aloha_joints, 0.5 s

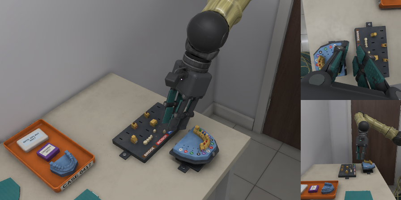R joints 142 50 44 122 -75 -54 30, 674 -206 111, 32 18 -93, 50 -87 0, 21. Torso joints 441. Base. Camera 687 355 635, 6 -77 -63, -100 -3 -6
[2.483, 0.881, 0.760, 2.132, -1.316, -0.945, 0.519, 0.19, 0.441, 0.000, 0.000, 0.000]

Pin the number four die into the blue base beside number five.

[2.367, 0.978, 0.812, 1.909, -1.180, -1.005, -0.062, 0.19, 0.442, 0.000, 0.000, 0.000]
